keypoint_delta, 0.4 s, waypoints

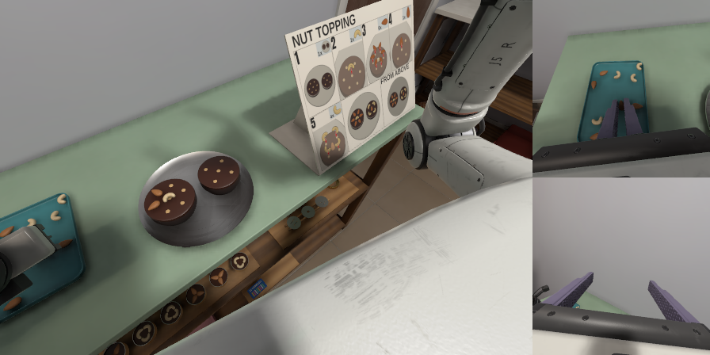R -28 15 331, -89 7 44, 44 -4 90, 128. L -416 422 147, -43 79 44, 72 0 70, 14. Camera 444, 0 80 60, 100 0 0

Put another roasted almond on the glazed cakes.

R500500500500500500500500500 L502483501497500497503500503
